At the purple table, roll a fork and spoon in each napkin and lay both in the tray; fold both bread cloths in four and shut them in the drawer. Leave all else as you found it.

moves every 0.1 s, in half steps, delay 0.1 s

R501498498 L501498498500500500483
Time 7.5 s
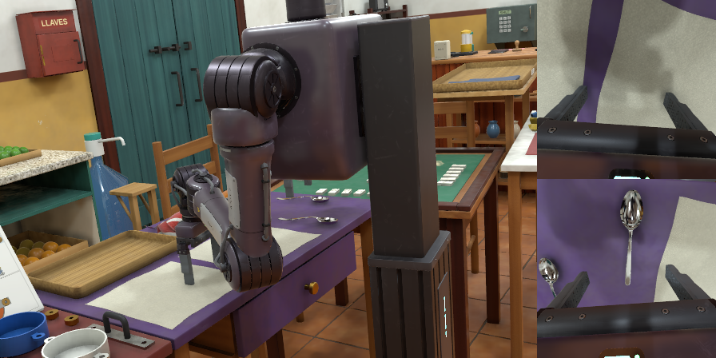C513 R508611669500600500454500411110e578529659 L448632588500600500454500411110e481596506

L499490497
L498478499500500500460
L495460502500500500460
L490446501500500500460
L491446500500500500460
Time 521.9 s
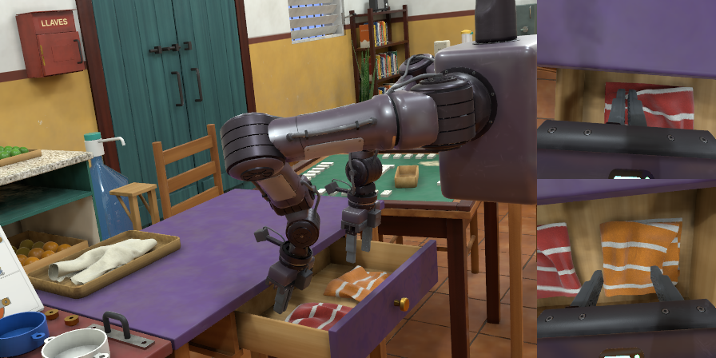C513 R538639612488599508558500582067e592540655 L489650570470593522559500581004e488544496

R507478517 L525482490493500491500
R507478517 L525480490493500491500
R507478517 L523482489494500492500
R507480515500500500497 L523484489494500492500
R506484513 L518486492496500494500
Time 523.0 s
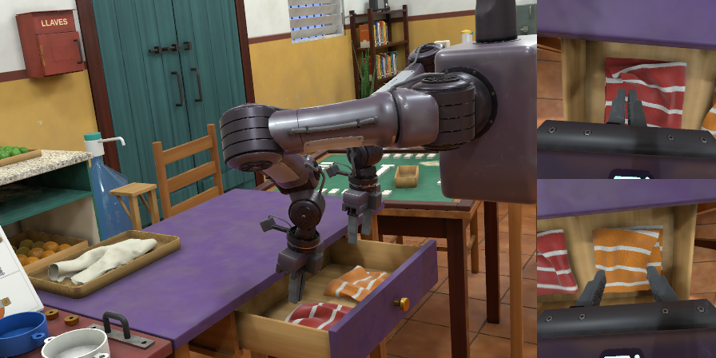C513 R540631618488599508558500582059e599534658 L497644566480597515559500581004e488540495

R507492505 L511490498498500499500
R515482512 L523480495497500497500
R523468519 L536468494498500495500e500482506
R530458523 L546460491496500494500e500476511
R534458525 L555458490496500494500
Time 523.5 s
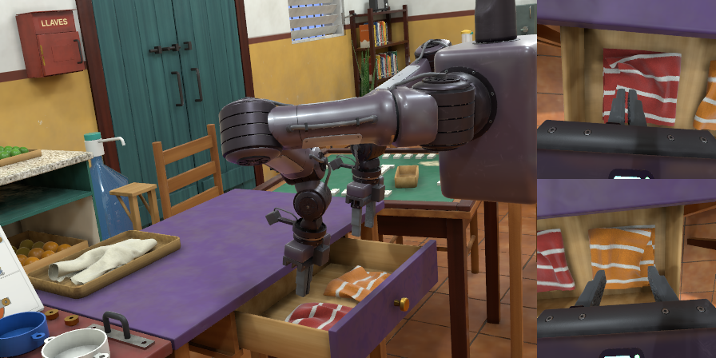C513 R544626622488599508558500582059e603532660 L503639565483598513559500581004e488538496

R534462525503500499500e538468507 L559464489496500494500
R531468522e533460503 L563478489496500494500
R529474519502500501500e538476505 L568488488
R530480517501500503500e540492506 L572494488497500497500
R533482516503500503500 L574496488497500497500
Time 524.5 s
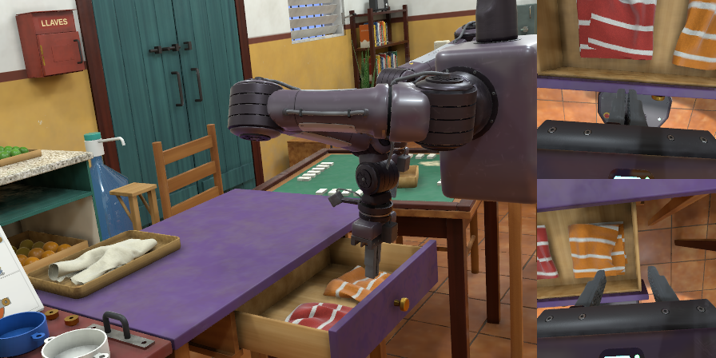C513 R561613633484598511558500581059e629524663 L540631559490599507559500581004e490533517

R528486516501502503500 L554518492e522500563
R524484515503502503500 L532536499503500503500e521512554
R523488513503500503500 L514556503506500506500
R521490514 L504564506506500506500
R519490511502500501500 L502560505506500508500e510560520
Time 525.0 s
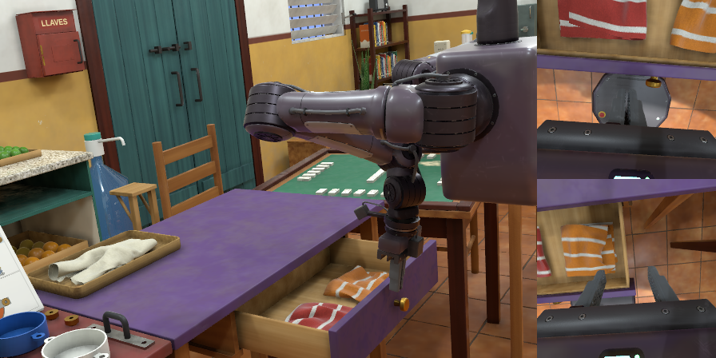C513 R568609638482597513559500581059e642527662 L550641558487599509559500581004e496537533

R516492508502500501500 L503546503506500506500
R511496506501500503500 L504532501505500504500
R506498502 L500516500
hold
hold
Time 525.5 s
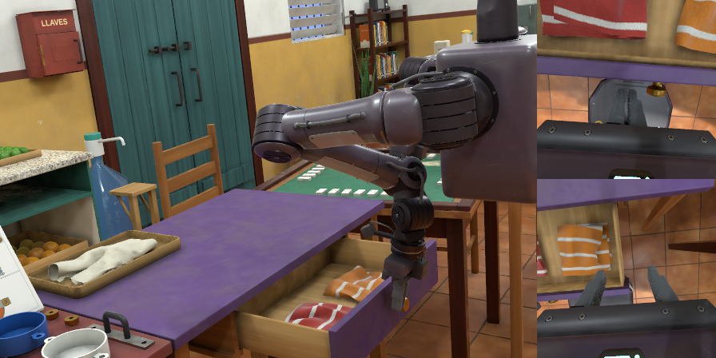C513 R571608640480597514559500581059e649528661 L550651560483598512559500581004e499547537

hold
hold
hold
L497500501
L490500505
L481500510501500503500
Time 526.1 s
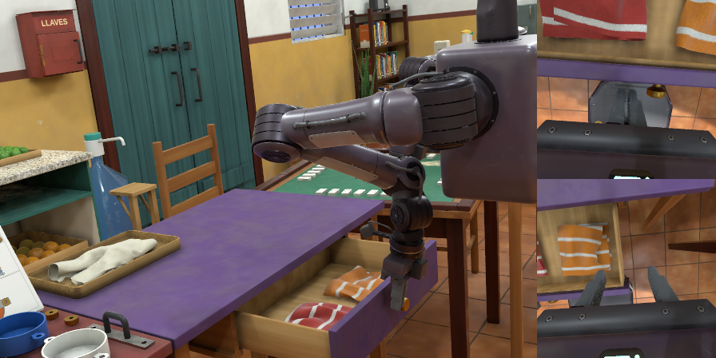C513 R571608640480597514559500581059e649528661 L549651560483598512559500581004e498547536

L476502515503502503500
L473502516503502503500
L470500519502500505500
L458500528506498508500
L456500529506498508500
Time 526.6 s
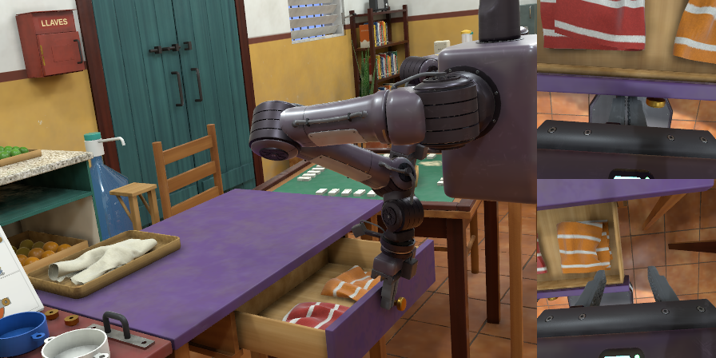C513 R571608639480597514559500581059e649528661 L545651564482597513559500580004e497545534

L454500528506500508500
L456500527506500508500
L459500526506500508500
L459500526506500506500
L456500527506500506500
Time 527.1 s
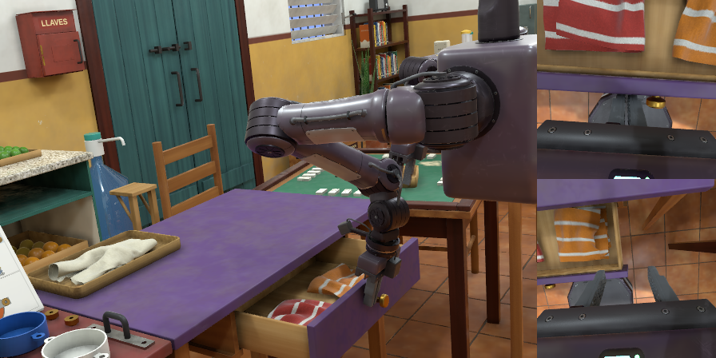C513 R571608640480597514559500581059e649528661 L536651569478596516560500580004e496543532

L456500527506498508500
L456500527506498508500
L456500527506500508500e499486502
L456498527506500508500e499486502
L456498527506500508500
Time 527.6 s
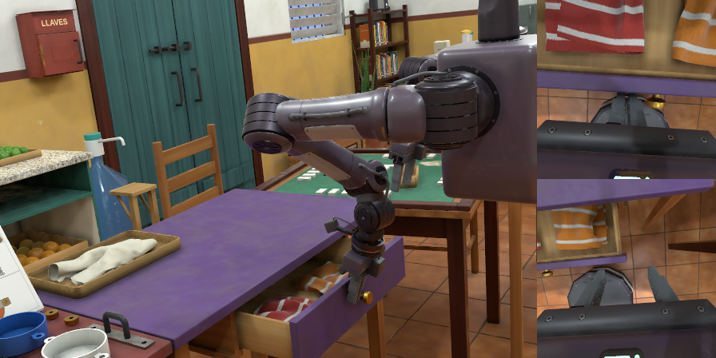C513 R571608640480597514559500581059e649528661 L527652576474595519559500580004e495541530

L456498527506500508500
L456498527506498508500
L456498527506498506500
L456498527506500506500
L456498527506500508500
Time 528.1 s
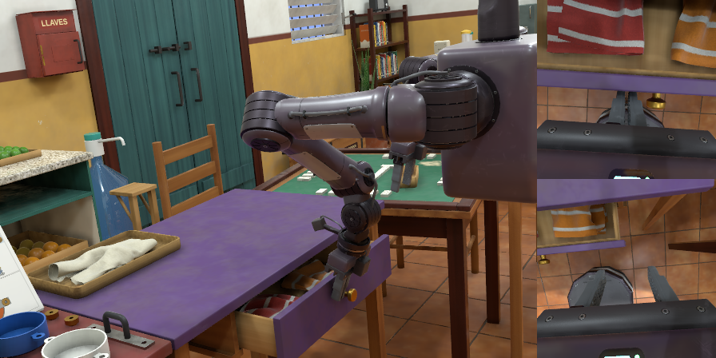C513 R571608640480597514559500581059e649528661 L519652582471593521559500580004e494540528

L459498526
L459498526506498506500
L456498527506498506500
L456496527506500508500e498506495
L457496525e495516485
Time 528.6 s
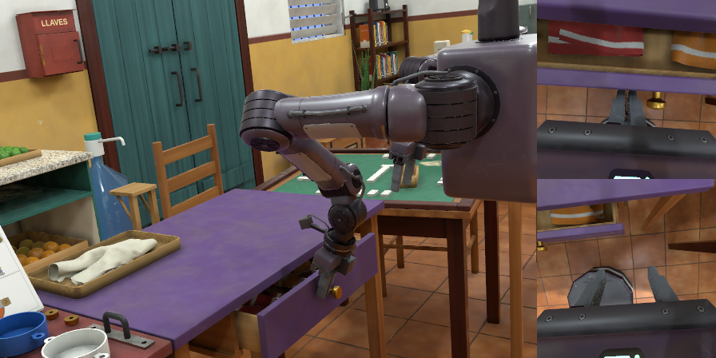C513 R571608640480597514559500581059e649528661 L511652587468592523559500580004e494540528

L459496526506500506500
L460496524506498508500
L467496520
L473496516
hold
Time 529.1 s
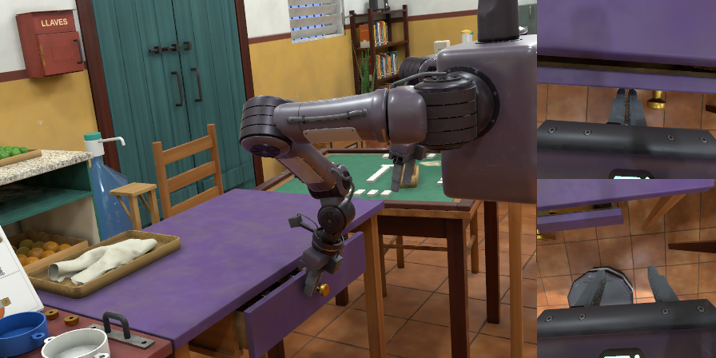C513 R571608640480597514559500581059e649528661 L505652592466591524559501581004e493542527

L485496507
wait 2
L485496507
L482496508
L479496512
L479496512
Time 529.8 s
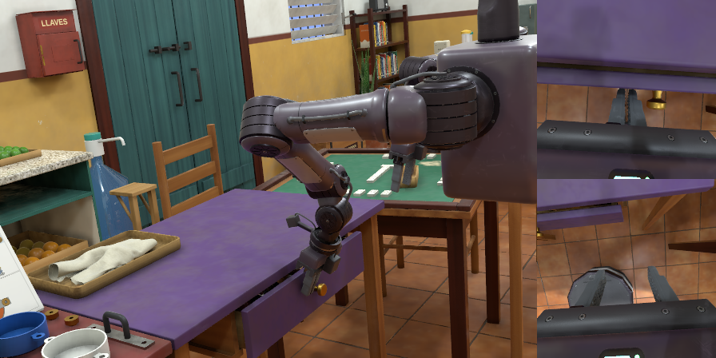C513 R571608640480597514559500581059e649528661 L504652592466591524559501581004e493542527

L480496510
L480496510
L479496512
L479496512
L479496512
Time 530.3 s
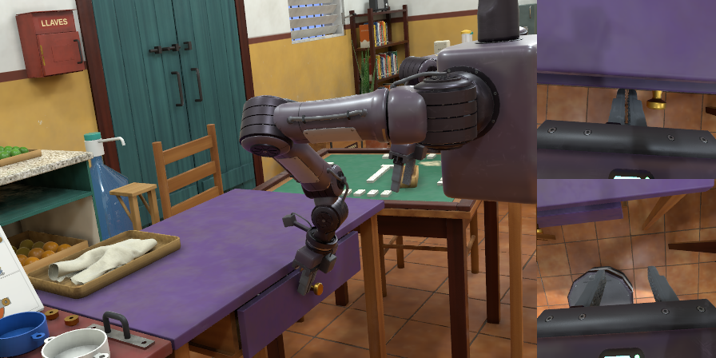C513 R571608640480597514559500581059e649528661 L502652594466591524559501581004e493542527

L479496512
L480496510
L480496510
L479496512
L479496512
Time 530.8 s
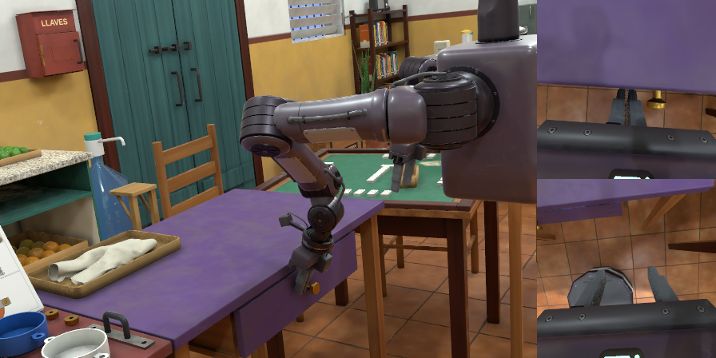C513 R571608640480597514559500581059e649528661 L500652595466591524559501581003e493542527

L480496510
L477496511
L474496514
L498500499500500500500
hold
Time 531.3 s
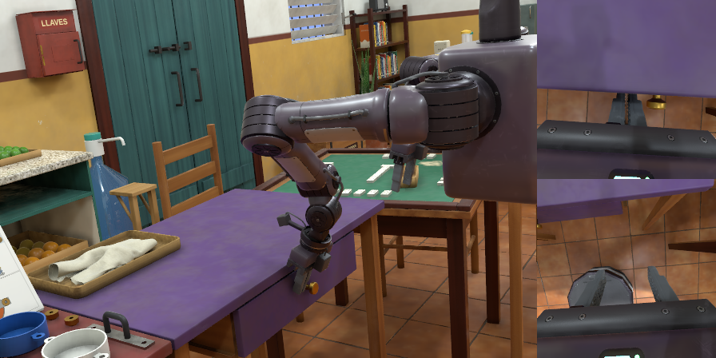C513 R571608640480597514559500581059e649528661 L500652595467591524559501580003e494542527

hold
hold
hold
hold
L508496490502500501504
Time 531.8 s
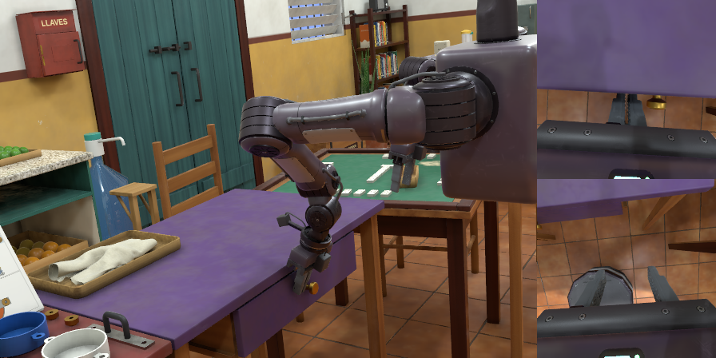C513 R571608640480597514559500581059e649529661 L500652595467592523560501580004e493542527

L520490480502498501506
L534484465502498501500
L540476455502500501516
L530464447501500498500
L514454443497500497511e490466458
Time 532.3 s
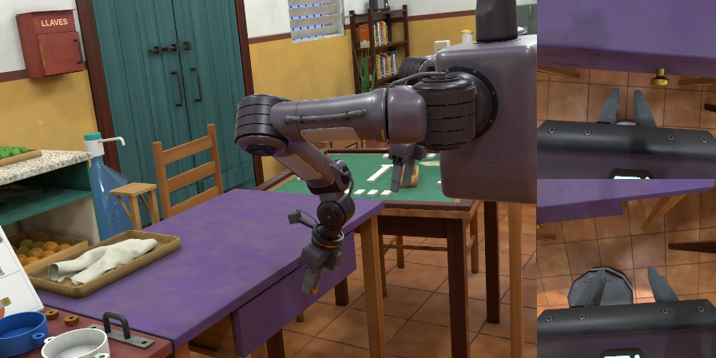C513 R571608640480597514559500581059e649529661 L507646586467591525559499581020e491539521

L503450439496500494500e489458447
L496446439494500494510
L494444439494500494500
L496444441496500494510
L494444440496500494500
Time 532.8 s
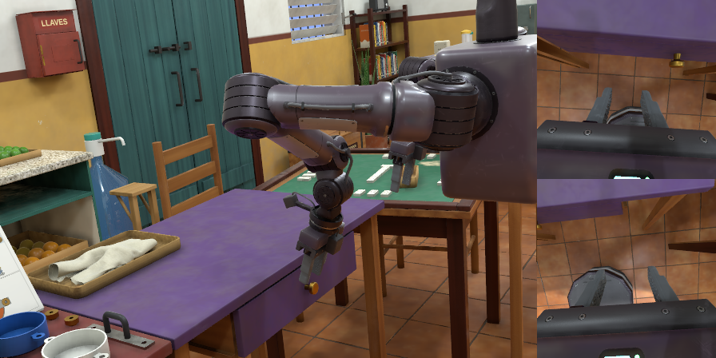C513 R571608640480597514559500581059e649529661 L506631569472594521559500581051e489528503

L490446439496500494500
L486450438498500495500
L482454436497498497505e518482413
L479456435495498496500e525486413
L479454435495500496503e530496409
